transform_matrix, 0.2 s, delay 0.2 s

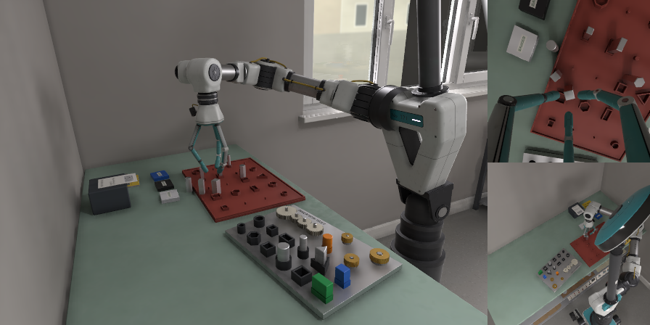R 614 -240 939, 0 0 -100, -100 7 0, 36, tips 0 -24 200, 21 12 200, -21 12 199. Base. Camera 806 703 1301, -28 -90 -34, -95 31 -5
matrix: -0.069 -0.998 -0.003 0.614 -0.998 0.069 -0.002 -0.240 0.002 0.003 -1.000 0.939; gripper: 0.036; thumb: 0.000 -0.024 0.200; index: 0.021 0.012 0.200; middle: -0.021 0.012 0.199
base: 0.000 0.000 0.000

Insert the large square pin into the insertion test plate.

matrix: -0.083 -0.997 0.003 0.615 -0.997 0.083 0.003 -0.240 -0.003 -0.003 -1.000 0.901; thumb: 0.000 -0.025 0.200; index: 0.021 0.013 0.200; middle: -0.022 0.012 0.199
